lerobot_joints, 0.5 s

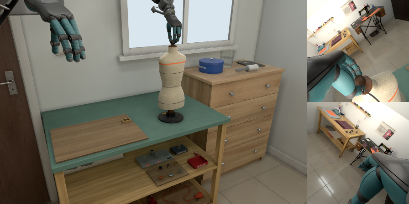R joints 14 26 -12 136 14 -109 40, 456 -232 553, 2 7 -100, 97 -25 0, 96, tips 15 -12 123, 21 106 124, 4 106 125, -13 107 122. L joints 7 112 -47 94 -15 37 93, 393 589 484, 0 0 -100, -82 57 0, 23, tips 16 -28 124, 23 -66 125, 6 -66 125, -10 -41 57. Torso joints 688. Base. Camera 896 -635 649, -42 82 -38, 89 45 -1
{"right_j1.pos": 14.0, "right_j2.pos": 25.7, "right_j3.pos": -11.8, "right_j4.pos": 136.4, "right_j5.pos": 13.6, "right_j6.pos": -108.9, "right_j7.pos": 39.9, "right_grip.pos": 100, "right_thumb_x.pos": 14.9, "right_thumb_y.pos": -12.0, "right_thumb_z.pos": 123.1, "right_index_x.pos": 21.1, "right_index_y.pos": 105.6, "right_index_z.pos": 124.2, "right_middle_x.pos": 4.0, "right_middle_y.pos": 106.3, "right_middle_z.pos": 125.3, "right_ring_x.pos": -12.5, "right_ring_y.pos": 106.7, "right_ring_z.pos": 121.6, "left_j1.pos": 6.5, "left_j2.pos": 112.3, "left_j3.pos": -46.8, "left_j4.pos": 94.0, "left_j5.pos": -15.1, "left_j6.pos": 37.3, "left_j7.pos": 92.6, "left_grip.pos": 24, "left_thumb_x.pos": 15.9, "left_thumb_y.pos": -28.4, "left_thumb_z.pos": 123.7, "left_index_x.pos": 23.3, "left_index_y.pos": -66.2, "left_index_z.pos": 124.8, "left_middle_x.pos": 6.0, "left_middle_y.pos": -66.4, "left_middle_z.pos": 125.0, "left_ring_x.pos": -9.8, "left_ring_y.pos": -41.5, "left_ring_z.pos": 56.8, "t1.pos": 687.7, "forward.pos": 0.0, "left.pos": 0.0, "turn_left.pos": 0.0}

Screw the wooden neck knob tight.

{"right_j1.pos": 14.0, "right_j2.pos": 25.7, "right_j3.pos": -11.8, "right_j4.pos": 136.4, "right_j5.pos": 13.6, "right_j6.pos": -109.0, "right_j7.pos": 39.9, "right_grip.pos": 100, "right_thumb_x.pos": 14.9, "right_thumb_y.pos": -12.0, "right_thumb_z.pos": 123.1, "right_index_x.pos": 21.1, "right_index_y.pos": 105.6, "right_index_z.pos": 124.3, "right_middle_x.pos": 3.9, "right_middle_y.pos": 106.3, "right_middle_z.pos": 125.3, "right_ring_x.pos": -12.6, "right_ring_y.pos": 106.7, "right_ring_z.pos": 121.6, "left_j1.pos": 3.8, "left_j2.pos": 86.9, "left_j3.pos": -16.3, "left_j4.pos": 73.9, "left_j5.pos": -53.0, "left_j6.pos": 83.8, "left_j7.pos": 76.3, "left_grip.pos": 8, "left_thumb_x.pos": 15.9, "left_thumb_y.pos": -45.6, "left_thumb_z.pos": 118.9, "left_index_x.pos": 22.4, "left_index_y.pos": -59.0, "left_index_z.pos": 122.9, "left_middle_x.pos": 6.0, "left_middle_y.pos": -58.2, "left_middle_z.pos": 122.1, "left_ring_x.pos": -9.8, "left_ring_y.pos": -41.7, "left_ring_z.pos": 56.3, "t1.pos": 687.6, "forward.pos": 0.0, "left.pos": 0.0, "turn_left.pos": 0.0}
